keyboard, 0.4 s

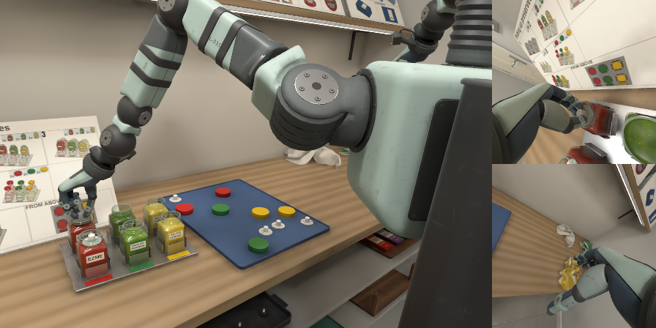R 397 89 908, 0 100 0, -4 0 100, 81, tips 13 -10 103, 18 89 104, 3 90 105, -11 90 102. L -345 384 694, 0 100 -1, 100 0 2, 9, tips 12 -27 104, 20 -49 106, 5 -48 105, -9 -36 47. Base. Camera 485, 2 33 94, 100 -7 0

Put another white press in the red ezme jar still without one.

L> d16 r23 w30 e3 z18 thumb 0 8 0 index 0 -10 0 middle 0 -11 0 ring 0 1 5
